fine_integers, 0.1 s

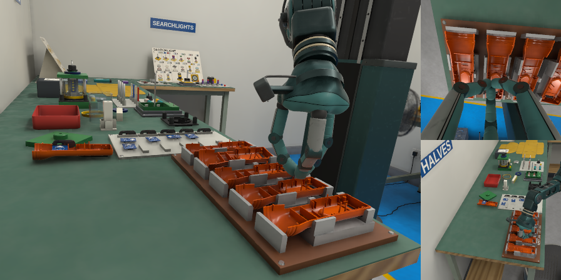R 249 281 70, 0 0 -100, -35 -93 0, 0, tips 0 -7 151, 8 5 150, -8 5 150. Base. Camera 537 634 225, -35 -90 -27, -94 34 8
24909,28125,6971,-30893,5666,28,12,0,-693,15085,780,450,15032,-793,458,15041,0,0,0

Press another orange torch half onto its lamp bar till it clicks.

24587,32044,8267,-31111,4313,28,0,0,-438,14969,508,309,14876,-550,333,14874,-11,0,0
